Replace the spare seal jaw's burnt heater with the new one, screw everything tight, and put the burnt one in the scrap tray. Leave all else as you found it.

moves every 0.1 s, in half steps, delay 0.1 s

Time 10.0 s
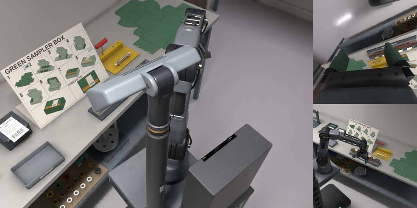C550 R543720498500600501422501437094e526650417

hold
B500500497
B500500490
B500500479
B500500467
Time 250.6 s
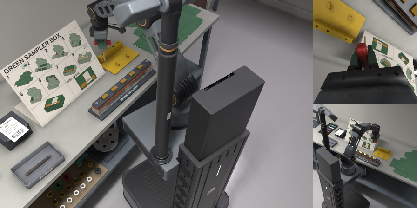C550 R447745545500600499507499400017e501661494

R473518584501416502500
R477522561503436501500
R484522536503456501500
R489522517500474500500
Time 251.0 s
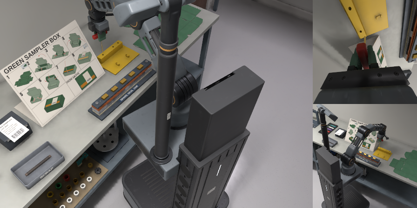C550 R441749566500600500570500429017e495672506

R496518506500488500500
R498512501
hold
R500502500
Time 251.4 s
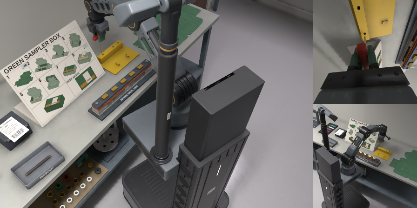C550 R440753568500600500578500438017e493675508

hold
R500500500
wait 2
R501508504
R504516505
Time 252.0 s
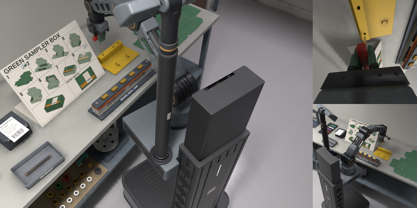C550 R440753568500600500578500437017e493675508

R504518505
R501514502
R500512500
R500514500
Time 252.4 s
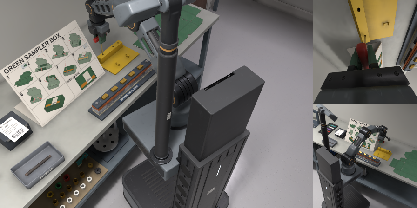C550 R440757569500600500578500437017e492676509

R502514499
R500512500
R500508500
hold
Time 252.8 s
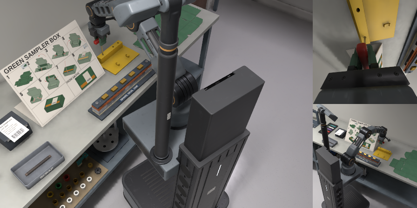C550 R441759569500600500578500437017e492677509

hold
R500498500
R500500500
R500512500
R500524500
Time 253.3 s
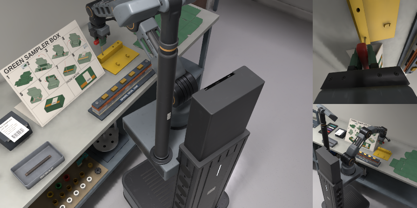C550 R441760569500600500578500437017e492677510

R500526500
R500522500
R502514499
R500508500500500500518
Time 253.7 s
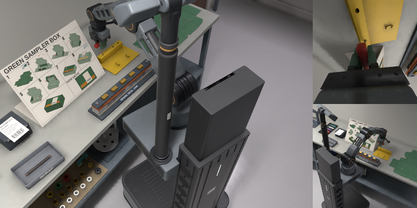C550 R441766569500600500578500437017e491679511

hold
R500502500
hold
hold
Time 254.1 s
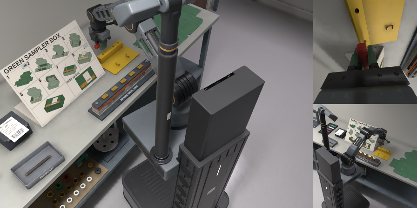C550 R441766569500600500578500437019e491680511

hold
hold
hold
R500498500
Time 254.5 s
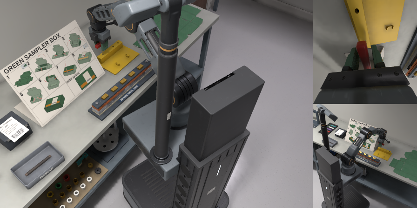C550 R441766569500600500578500437035e491680511

R500490500
R500480500
R500464500
R502450499499500498540
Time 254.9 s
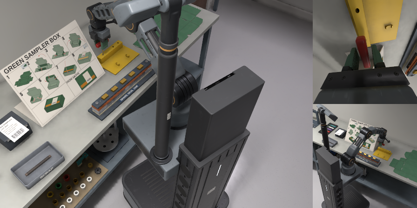C550 R441764569500600500578500437035e491679510

R505448496500500500540
R513454490500500500540
R534460476500500500540
R554460462500500500540
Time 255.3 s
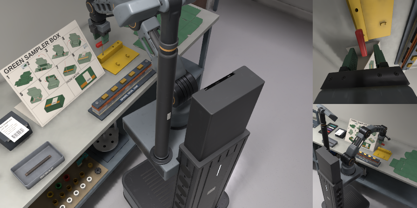C550 R443753567500600500578500437049e494674507

R568464450500500500540
R573468446499500498532
R568474450
R560478457
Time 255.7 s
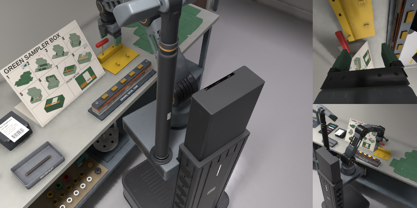C550 R457745557500600501578500437085e504662497

R546482469
R530486478
R518492486
R512496491
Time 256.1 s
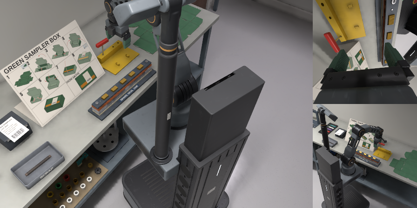C550 R466742550500600500578500437094e512655490

R506496498
hold
hold
hold
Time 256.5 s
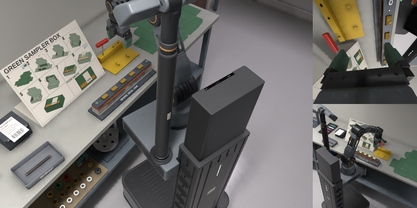C550 R467741550500600500578500437094e513655488

hold
hold
hold
hold
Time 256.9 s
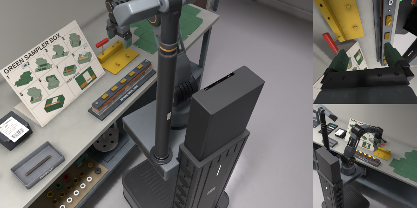C550 R467741550501600500578500437094e513655488

hold
hold
hold
hold
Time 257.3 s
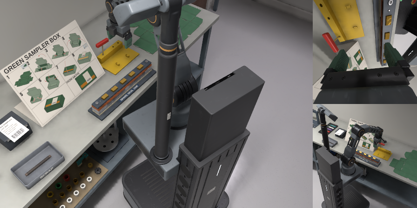C550 R467741550501600500578500437094e513655488

done
